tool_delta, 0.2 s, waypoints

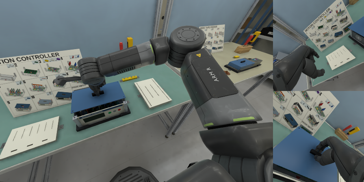R -195 376 364, -1 100 1, -37 -1 93, 9, tips 15 34 124, 24 58 126, 6 58 125, -11 42 56, -22 42 51. L -504 229 93, 0 100 0, 40 0 -92, 30, tips 15 -15 124, 15 -78 126, 6 -44 74, -10 -40 66, -22 -38 59. Base. Camera 502, 2 70 71, 100 -2 0

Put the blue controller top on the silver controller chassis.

R500489502500500500491t503519493i499488496m500492496r500500500l500500500 L500500500500500500499t500501500i500500500m500500499r500500500l501500500 B500500500
